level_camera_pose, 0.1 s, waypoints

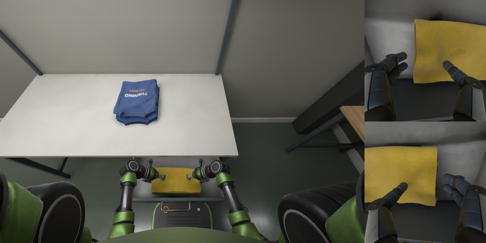R 89 949 196, -11 99 0, 99 11 1, 72, tips 0 -45 146, 12 44 146, -12 44 147. L -161 949 194, 11 99 0, 99 -11 0, 72, tips 0 45 145, 12 -44 147, -12 -44 147. Base. Head 0 57. Camera 1668, 0 84 54, 100 0 0
R522737299489599500599511501072t500500500i500500500m500500500 L460737299511599500599489500072t500500500i500500500m500500500 B500500500 E500500

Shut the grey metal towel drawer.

R524737299489599500599511501072t500499500 L458737299511599500599489500073t500501500i500499500 B500499500 E498500
